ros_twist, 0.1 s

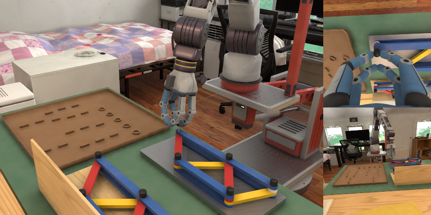R 834 178 85, 21 0 -98, 1 100 0, 12, tips 18 -14 146, 18 14 146, -18 6 146, -18 -6 146. Base. Camera 1381 802 508, -57 -71 -42, -78 62 1

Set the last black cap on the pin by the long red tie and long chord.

twist: {linear: {x: 0.000, y: 0.000, z: -0.020}, angular: {x: 0.00, y: 0.00, z: 0.00}}
gripper: {position: 0.000}
thumb: {thumb_x: 0.000, thumb_y: 0.000, thumb_z: 0.000}
index: {index_x: 0.000, index_y: 0.000, index_z: 0.000}
middle: {middle_x: 0.000, middle_y: 0.000, middle_z: 0.000}
ring: {ring_x: 0.000, ring_y: 0.000, ring_z: 0.000}
cmd_vel: {linear: {x: 0.000, y: 0.000}, angular: {z: 0.00}}
